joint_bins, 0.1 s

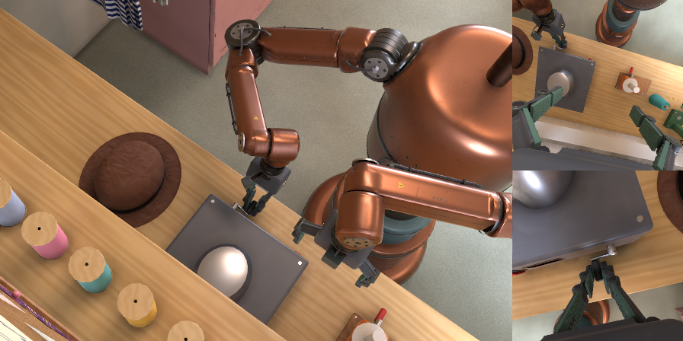R joints 18 66 -11 125 -120 92 42, 454 -324 51, 34 0 -94, 0 -100 0, 18. L joints 131 25 -89 61 131 -98 63, 577 -83 431, 0 0 -100, 0 100 0, 138. Torso joints 444. Camera 969 -114 1650, -35 -15 -92, -58 81 9

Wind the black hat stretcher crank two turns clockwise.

128 132 133 127 135 129 126 30 128 128 128 127 128 128 128 255 128
